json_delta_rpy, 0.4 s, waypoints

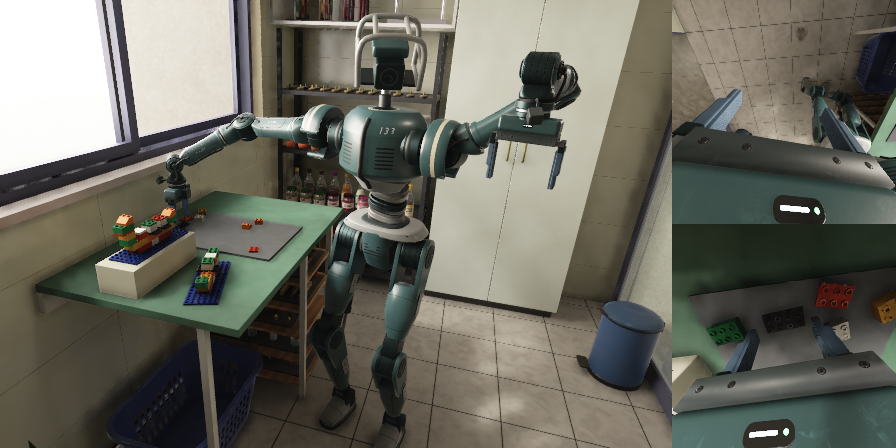R 277 -722 55, -1 0 -100, -92 -39 1, 73. L 332 479 451, 0 0 -100, 0 -100 0, 110. Base. Camera 1264 641 679, -78 -51 -37, -56 83 4

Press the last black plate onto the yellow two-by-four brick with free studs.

{"right": {"position": {"x": -0.1, "y": 0.1, "z": -19.3}}, "base": {"forward": 0.0, "left": -0.1, "turn_left": 0.0}}
